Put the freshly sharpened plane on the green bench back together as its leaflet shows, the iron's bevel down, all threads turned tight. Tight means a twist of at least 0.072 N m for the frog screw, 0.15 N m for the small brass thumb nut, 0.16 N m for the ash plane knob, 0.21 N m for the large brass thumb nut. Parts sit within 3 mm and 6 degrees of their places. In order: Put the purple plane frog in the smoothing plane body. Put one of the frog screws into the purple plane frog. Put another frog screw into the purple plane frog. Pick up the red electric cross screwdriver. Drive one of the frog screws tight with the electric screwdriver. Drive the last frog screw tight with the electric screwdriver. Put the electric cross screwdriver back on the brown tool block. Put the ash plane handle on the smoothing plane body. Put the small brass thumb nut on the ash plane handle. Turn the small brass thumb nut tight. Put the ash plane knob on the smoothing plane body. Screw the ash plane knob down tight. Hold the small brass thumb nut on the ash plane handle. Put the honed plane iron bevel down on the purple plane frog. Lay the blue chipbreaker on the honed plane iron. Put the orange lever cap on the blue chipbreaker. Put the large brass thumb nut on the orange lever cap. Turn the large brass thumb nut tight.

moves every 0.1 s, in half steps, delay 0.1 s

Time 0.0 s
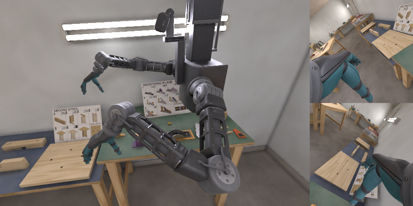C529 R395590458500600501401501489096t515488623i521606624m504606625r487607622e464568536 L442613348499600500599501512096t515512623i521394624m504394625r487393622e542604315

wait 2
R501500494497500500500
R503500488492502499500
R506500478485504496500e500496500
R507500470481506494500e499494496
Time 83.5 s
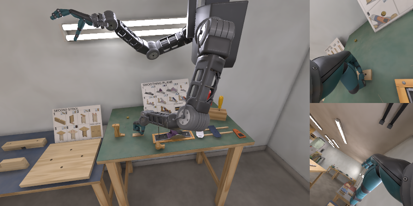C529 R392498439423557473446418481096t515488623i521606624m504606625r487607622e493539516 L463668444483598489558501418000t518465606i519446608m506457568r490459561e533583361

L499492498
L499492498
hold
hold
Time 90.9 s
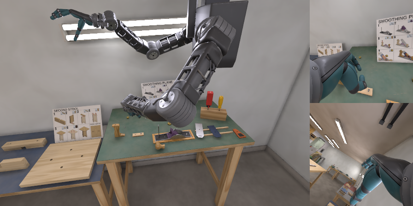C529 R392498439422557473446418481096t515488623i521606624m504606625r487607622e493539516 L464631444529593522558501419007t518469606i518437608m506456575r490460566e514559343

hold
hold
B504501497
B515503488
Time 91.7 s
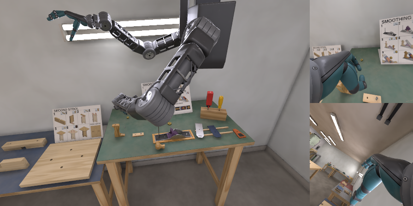C529 R378498451421557478445418485096t515488623i521606624m504606625r487607622e486539519 L450631451531593520552501414007t518469606i518437608m506456575r490460566e497559346

B556517455
B547516460
B535513470
B519508483
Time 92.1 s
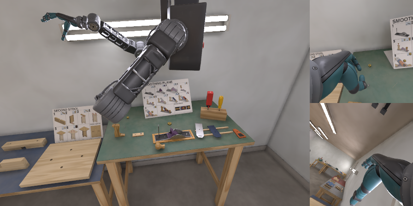C529 R357497471419557488444418492096t515488623i521606624m504606625r487607622e472539526 L428631462533593516541501409007t518469606i518437608m506456575r490460566e461559353

hold
hold
hold
hold
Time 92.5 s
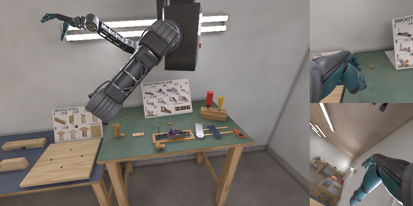C529 R354498474419557490443418493096t515488623i521606624m504606625r487607622e469539527 L426631464534593515539501408007t518469606i518437608m506456575r490460566e453559355

hold
hold
hold
R500510500e500510500 L500510500e500510500
R500526500e500526500 L500528500e500528500
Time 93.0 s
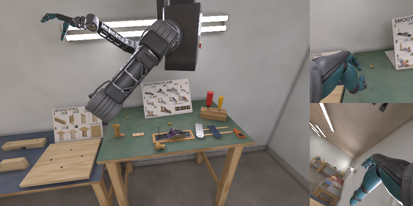C529 R354498474418557490444418493096t515488623i521606624m504606625r487607622e470539527 L426631464533593515539501408007t518469606i518437608m506456575r490460566e454559355

R500544500e500544500 L502544499e500542500
R500550500e500550500 L500550500e500548500
R500548500e500548500 L500546500e500548500
R500538500e500540500 L500538500e500542500
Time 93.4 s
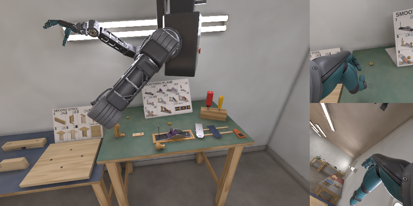C529 R354507474418557490443418493096t515488623i521606624m504606625r487607622e470546527 L426640464533593515539501408007t518469606i518437608m506456575r490460566e454566355

R500520500 L500520500e499522498
hold
hold
hold
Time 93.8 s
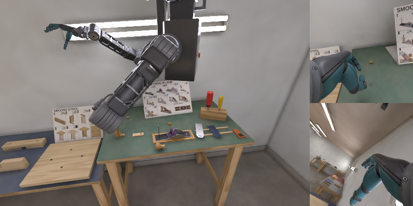C529 R354510474418557490444418493096t515488623i521606624m504606625r487607622e469551527 L426643464533593515539501408007t518469606i518437608m506456575r490460566e453572354

hold
hold
L510482497500516500500
L520468493500532500500
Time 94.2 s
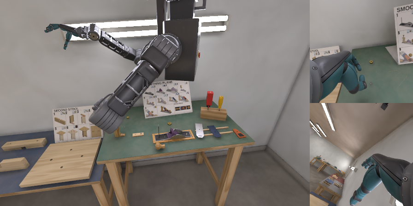C529 R354510474418557490444418493096t515488623i521606624m504606625r487607622e469551527 L426643464534593515539501408007t518469606i518437608m506456575r490460566e453572354

L527480490500548500500
L535508486500558500500
L540524487502564499500
L539524486502564499500
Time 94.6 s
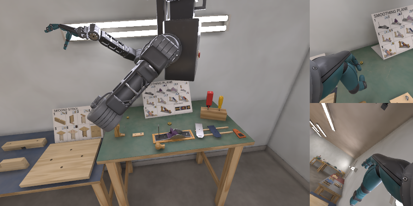C529 R354510474418557490444418493096t515488623i521606624m504606625r487607622e469551527 L432641461536593502505501400007t518469606i518437608m506456575r490460566e451571356

L539524486500564500500
L541524484500564500500
L542526486499564498500
L541526484499562498500e483506548
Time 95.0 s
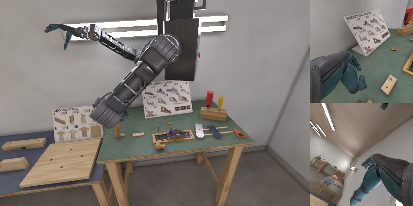C529 R354510474418557490444418493096t515488623i521606624m504606625r487607622e469551527 L440646457534593487461501408007t518469606i518437608m506456575r490460566e449574364

L542524486500562500500e483504548
L541524484500564500500
L544526485500564500500
L544526485500564500500
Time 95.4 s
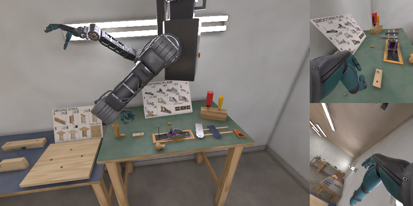C529 R354510474418557490444418493096t515488623i521606624m504606625r487607622e469551527 L448651453525593473425501434007t518469606i518437608m506456575r490460566e446575374

L544526482500562500500
L544524482500562500500
L545524483500564500500
L545528483500562500500e498506544
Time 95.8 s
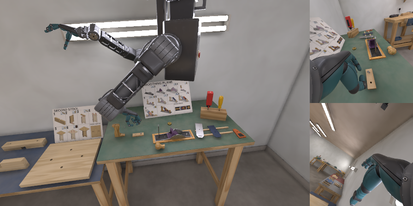C529 R354510474418557490444418493096t515488623i521606624m504606625r487607622e469551527 L457657450511593465404500472007t518469606i518437608m506456575r490460566e446578382

L536542485500552500500
L528554487500538500500
L517544492500522500500
L509524496500510500500
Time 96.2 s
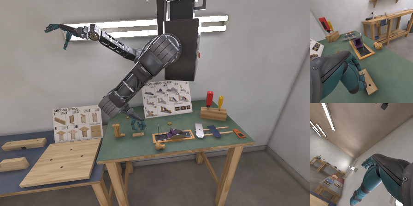C529 R354510474418557490443418493096t515488623i521606624m504606625r487607622e469551527 L463665447498593463400500505007t518469606i518437608m506456575r490460566e447580390

hold
L500502500
L501500502500500500500
hold
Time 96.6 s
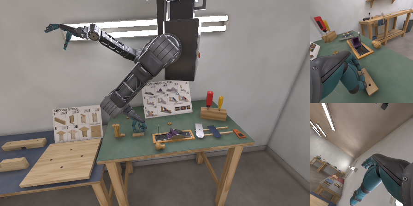C529 R354510474418557490444418493096t515488623i521606624m504606625r487607622e469551527 L463667447497593463400500508007t518469606i518437608m506456575r490460566e448581392

hold
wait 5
L506502498500514500500
L510504497498526501500
L514504499500534503500
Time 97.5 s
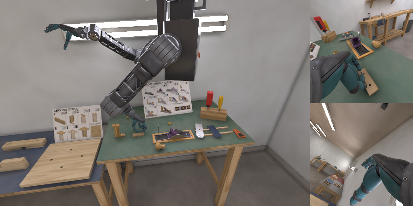C529 R354510474418557490444418493096t515488623i521606624m504606625r487607622e469551527 L464667446496593463401500511007t518469606i518437608m506456575r490460566e448581393

L513504500501534502500
L512504496501534502500
L512504499500532500500
L509506498500524500500
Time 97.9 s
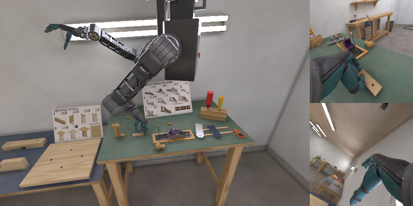C529 R354510474418557490444418493096t515488623i521606624m504606625r487607622e469551527 L466668446486593465406499534007t518469606i518437608m506456575r490460566e449581397

L503508498500516500500
L501510494
L499510496
hold
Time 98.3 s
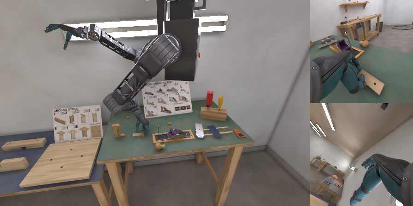C529 R354510474418557490444418493096t515488623i521606624m504606625r487607622e469551527 L467669446482593467411499545007t518469606i518437608m506456575r490460566e449582399

hold
hold
Lt500495500i501505500
hold
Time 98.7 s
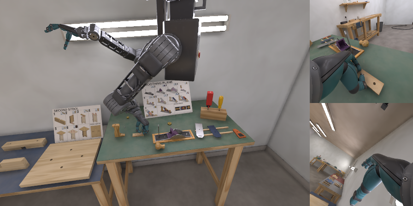C529 R354510474418557490444418493096t515488623i521606624m504606625r487607622e469551527 L466670445482593467411499545007t518469606i518437608m506456575r490460566e449582399

Li500505500
Li500505500
Li500505500
Lt500502500i501505500
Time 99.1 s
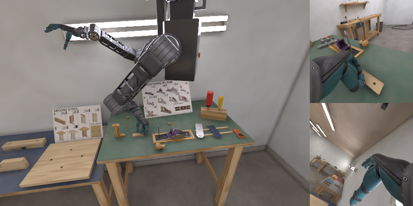C529 R354510474418557490444418493096t515488623i521606624m504606625r487607622e469551527 L466670445482593467411499545000t518464607i519443608m506456575r490460566e449582399

Lt500501499i500502499m500500499
Lt500499498i500501498m500500497r500500498
Lr500500497
Lt500497499i500502499m500500497r500500497
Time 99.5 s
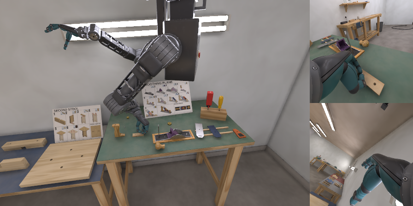C529 R354510474418557490444418493096t515488623i521606624m504606625r487607622e469551527 L467670445482593467411499545000t518465606i519445608m507456573r490460565e449582399

Lm500500497r500500497
Lm500500497r500499498
hold
hold
